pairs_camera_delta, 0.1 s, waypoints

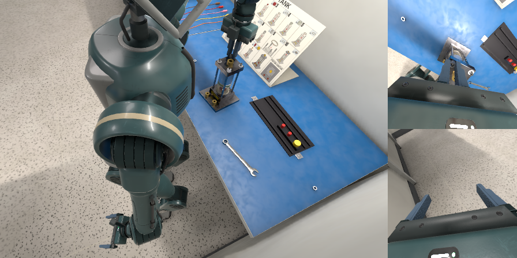R -407 474 955, -87 27 42, 1 -84 55, 110. L 142 -281 764, -8 55 83, 75 58 -31, 12. Base. Camera 1568, 9 -54 -84

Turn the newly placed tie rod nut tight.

R: position x=+0 y=+1 z=+0 rotation rx=+0.0 ry=-0.1 rz=+0.1 | L: position x=+0 y=+0 z=+0 rotation rx=-3.1 ry=+22.4 rz=+33.7 grip=-3 | base forward=+0 left=+0 turn_left=+0.0
